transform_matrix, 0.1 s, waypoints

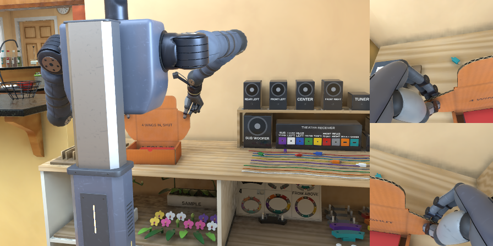R 680 -46 197, -4 38 -93, 99 -12 -9, 0, tips 14 40 124, 23 52 125, 6 54 125, -10 40 62, -21 39 56. L 650 234 198, 5 -37 -93, -94 -34 9, 0, tips 15 -40 124, 23 -51 125, 7 -54 125, -10 -40 61, -21 -39 55. Base. Camera -1089 -504 479, 95 25 -17, 25 -97 -3
right matrix: 0.145 0.989 -0.037 0.680 0.918 -0.120 0.378 -0.046 0.369 -0.089 -0.925 0.197; gripper: 0.000; thumb: 0.014 0.040 0.124; index: 0.023 0.052 0.125; middle: 0.006 0.054 0.125; ring: -0.010 0.040 0.062; little: -0.021 0.039 0.056
left matrix: 0.349 -0.936 0.047 0.650 -0.863 -0.340 -0.374 0.234 0.366 0.090 -0.926 0.198; gripper: 0.000; thumb: 0.015 -0.040 0.124; index: 0.023 -0.051 0.125; middle: 0.007 -0.054 0.125; ring: -0.010 -0.040 0.061; little: -0.021 -0.039 0.055
base: 0.000 0.000 0.000

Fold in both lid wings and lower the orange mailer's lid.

right matrix: 0.359 0.933 -0.039 0.674 0.870 -0.319 0.377 -0.044 0.339 -0.169 -0.925 0.197; gripper: 0.001; thumb: 0.017 0.060 0.115; index: 0.021 0.044 0.121; middle: 0.005 0.043 0.120; ring: -0.010 0.040 0.059; little: -0.021 0.039 0.054
left matrix: 0.536 -0.843 0.045 0.643 -0.773 -0.512 -0.374 0.230 0.338 0.165 -0.926 0.198; thumb: 0.017 -0.059 0.115; index: 0.021 -0.042 0.121; middle: 0.006 -0.044 0.120; ring: -0.010 -0.040 0.058; little: -0.020 -0.039 0.054
base: 0.000 0.000 0.001
